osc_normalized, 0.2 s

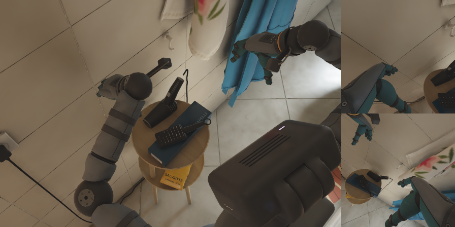R 316 -319 1111, 0 0 -100, 100 -1 0, 96, tips 15 -12 123, 24 104 125, 6 106 125, -10 40 67, -21 39 60. L 528 -33 1036, 0 0 -100, -100 0 0, 96, tips 15 12 123, 21 -106 124, 4 -106 125, -13 -107 122, -28 -104 102. Camera 73 215 1840, 36 -34 -87, -71 -71 -2

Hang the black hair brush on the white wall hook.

[0.064, 0.049, -0.160, 0.003, 0.017, -0.050, -0.90, 0.000, 0.016, 0.001, -0.001, -0.010, -0.002, 0.000, -0.026, 0.000, 0.000, -0.006, -0.004, 0.002, 0.008, -0.002, 0.000, 0.000, 0.000, 0.000, 0.000, 0.000, -1.00, 0.000, 0.000, 0.000, 0.000, 0.000, 0.000, 0.000, 0.000, 0.000, 0.000, 0.000, 0.000, 0.000, 0.000, 0.000]
